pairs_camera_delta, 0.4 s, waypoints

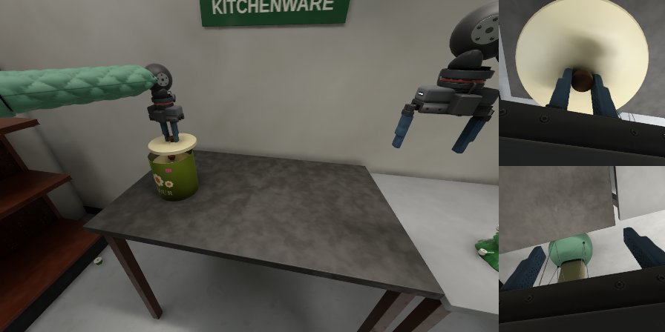R 403 -49 427, 0 86 51, 97 12 -20, 110. L -295 -105 720, 1 86 52, 97 11 -20, 27. Base. Camera 521, 0 -86 -52

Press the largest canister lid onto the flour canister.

R: position x=+1 y=+0 z=+0 | L: position x=-18 y=+17 z=+3 rotation rx=-0.1 ry=-0.2 rz=+0.3 grip=-27 | base forward=+0 left=+0 turn_left=+0.0
